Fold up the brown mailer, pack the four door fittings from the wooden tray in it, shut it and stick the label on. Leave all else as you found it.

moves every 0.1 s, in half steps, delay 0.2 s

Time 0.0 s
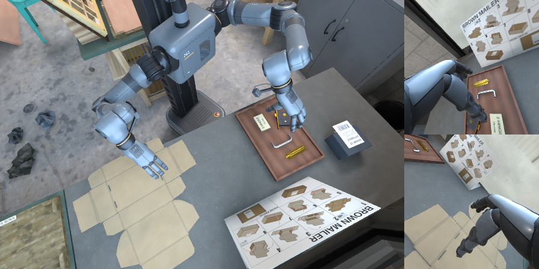C567 R440677300500600501572501430096t517487622i529606624m506607625r482607621e374685367 L567666335500600501428500569096t517513622i529394623m506393625r482393621e575636435

hold
R500496500 L500496500
R500488500e500488500 L500488500e500488500
R500476500e500476502 L500476500e500476500
R500466502e500466502 L500466502e500466500
R500458502e500460500 L500458502e500460500
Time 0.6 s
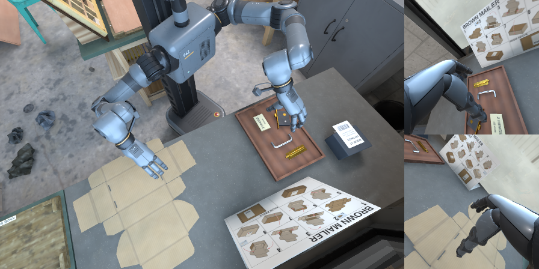C567 R440675300500600501572501430096t517487622i529606624m506607625r482607621e374684367 L567664334500600501428500569096t517513622i529394623m506393625r482393621e575635435

R500450500e499454496 L500450500e498454500
R500452500e501456496 L500452500e498456500
R498458500e500460498 L500458500e500460500
R500460500e500462500 L500460500e500460500
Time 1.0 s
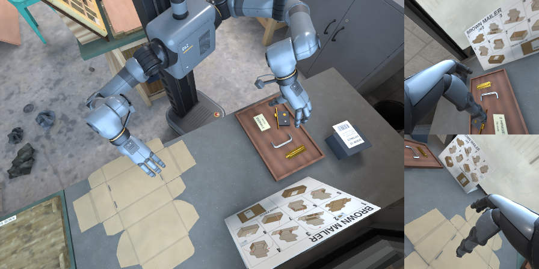C567 R440665300500600501572501430096t517487622i529606624m506607625r482607621e374675367 L567654335500600500428500569096t517513622i529394623m506393625r482393621e575626435

R500460500e500460500 L500458500e500460500
R500462500e500460502 L500462500e500460500
R500458500e500458500 L500458500e500458500
R500458502e500460500 L500460502e500460500
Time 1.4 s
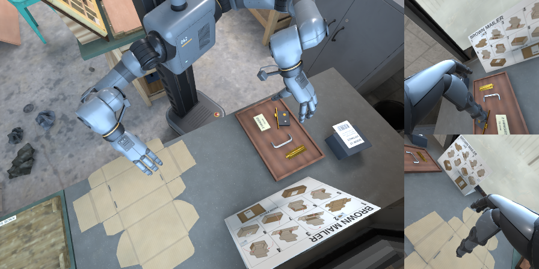C567 R440656300500600501572501430096t517487622i529606624m506607625r482607621e375666366 L567645334500600500428500569096t517513622i529394623m506393625r482393621e575617435

R500460502e500462500 L500460502e500462500
R500464500e500462502 L500464500e500462500
R500460500e500460500 L500460500e500458500
R500460500e500460500 L500460500e500460500
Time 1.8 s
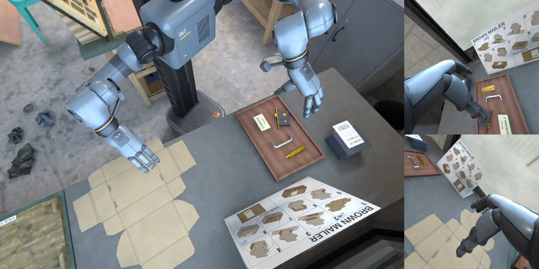C567 R440647300500600501572501430096t517487622i529606624m506607625r482607621e375657366 L567636335500600501428500569096t517513622i529394623m506393625r482393621e575608435

R500460500e500460500 L500460500e500460500
R500460500e500460500 L500460500e500460500
R500460500e500460500 L500460500e500460500
R500462502e498462502 L500462502e500462500
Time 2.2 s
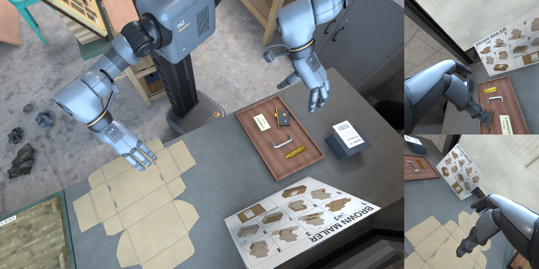C567 R440638300500600501572501430096t517487622i529606624m506607625r482607621e375648366 L567627334500600501428500569096t517513622i529394623m506393625r482393621e575599435

R500470502e499466504 L500468502e502466502
R500480500e499474506 L500480500e502474502
R500490500e499486504 L500492500
R500498500
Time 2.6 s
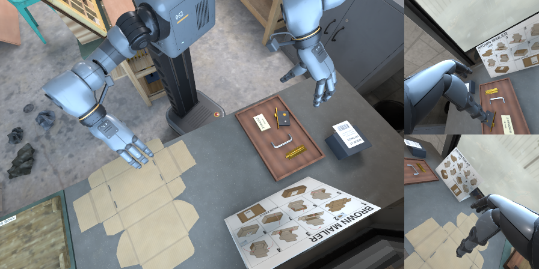C567 R440631300500600501572501430096t517487622i529606624m506607625r482607621e374639367 L567619335500600500428500569096t517513622i529394623m506393625r482393621e575591435

hold
hold
hold
hold
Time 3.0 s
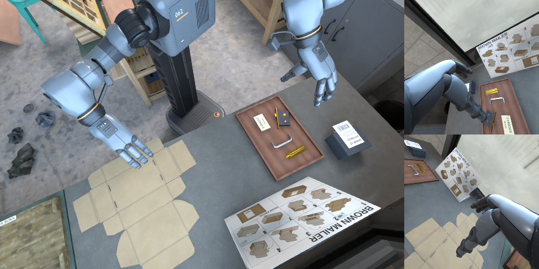C567 R440630300500600501572501430096t517487622i529606624m506607625r482607621e374638368 L567619335500600501428500569096t517513622i529394623m506393625r482393621e575589435

L498500498498500502500
L489504496495500507500
L478508492493498514500
L467510489488496523500e505512503
L454512483483496534500e507516505
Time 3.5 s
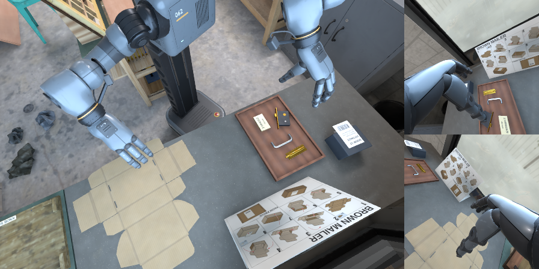C567 R440630300500600501572501430096t517487622i529606624m506607625r482607621e374638367 L565620334496600498428499569096t517513622i529394623m506393625r482393621e576590435

L441512482479494543500e512528510
L431508482477490554500e512532508
L423500484477488564500e512534510
L419488486477484574500e515542515
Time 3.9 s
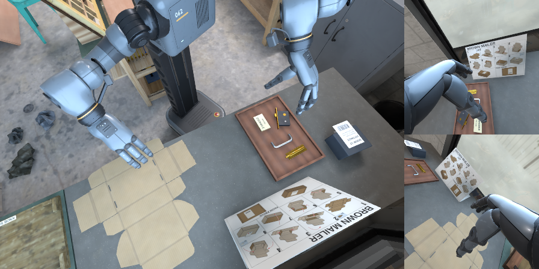C567 R440630300500600501572501430096t517487622i529606624m506607625r482607621e374638367 L552622329469594484427487567096t517513622i529394623m506393625r482393621e577594436

L418472489479478586500e513546514
L425458493484474597500e514556519
L436442497488472609500e512560520
L455426501494470618500e512558526
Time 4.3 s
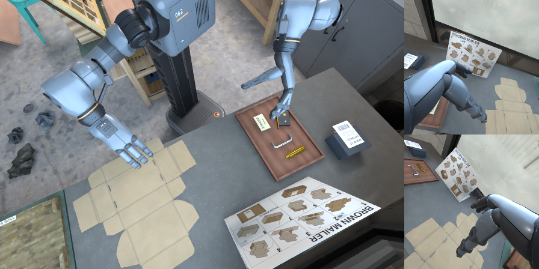C567 R440630300500600501572501430096t517487622i529606624m506607625r482607621e374638367 L533617326427557463434455561096t517513622i529394623m506393625r482393621e580603439

L481418506500470627500e511562532
L510408510505468638500e507568533
L544408515511470647500e504572538
L577420518511472651500e503566542
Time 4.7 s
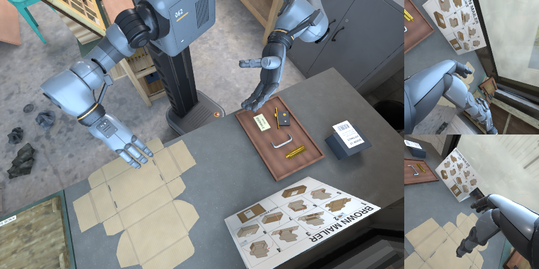C567 R440630300500600501572501430096t517487622i529606624m506607625r482607621e374638367 L525598325421480442484416551096t517513622i529394623m506393625r482393621e583615444

L606442518511474647500e499564543
L629472520512474643500
L641506521513472640500
L645540527515472638500
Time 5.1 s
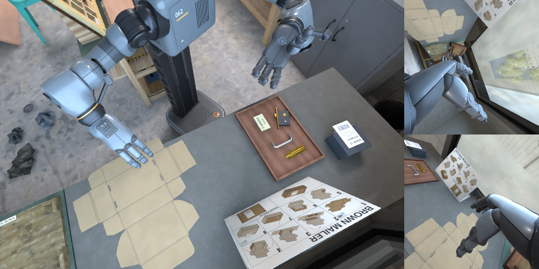C567 R440630300500600501572501430096t517487622i529606624m506607625r482607621e374638367 L546581328492433426563439549096t517513622i529394623m506393625r482393621e583629453

L640574534516472634500
L627604541517470629500
L606628547518468625500
L583644554519466621500
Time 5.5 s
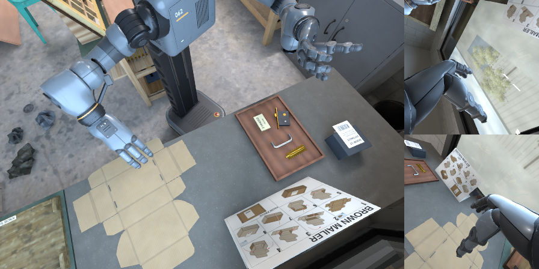C567 R440630300500600501572501430096t517487622i529606624m506607625r482607621e374638367 L579594334563474426578512562096t517513622i529394623m506393625r482393621e582640463

L560652561522464612500
L534652566523464601500e480534539
L511648571524464593500e482528539
L495636575526464584500e481524537
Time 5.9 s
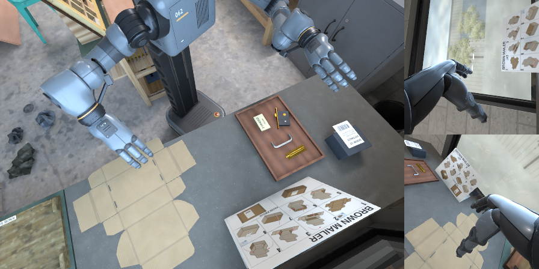C567 R440630300500600501572501430096t517487622i529606624m506607625r482607621e374638367 L596628348570548447528550582096t517513622i529394623m506393625r482393621e578650473

L483622575526466574500e483520534
L472606571526468564500e486516530
L467588566526472554500e487514525
L466570560524476544500e488510523
